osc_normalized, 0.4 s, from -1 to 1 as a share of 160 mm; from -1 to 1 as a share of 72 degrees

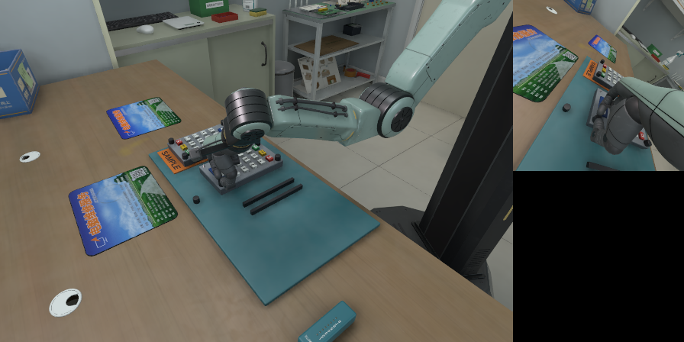R 696 130 40, 0 1 -100, 36 -93 -1, 1, tips 21 42 129, 24 69 131, 8 55 76, -13 52 67. Base. Camera 656 705 522, -6 -78 -62, -100 9 -2

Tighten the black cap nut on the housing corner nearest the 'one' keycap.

[-0.009, 0.002, -0.001, 0.001, -0.003, -0.195, 1.00, 0.003, 0.006, -0.006, 0.000, 0.000, 0.000, 0.000, 0.000, 0.000, 0.000, 0.000, 0.000, 0.000, 0.000, 0.000]
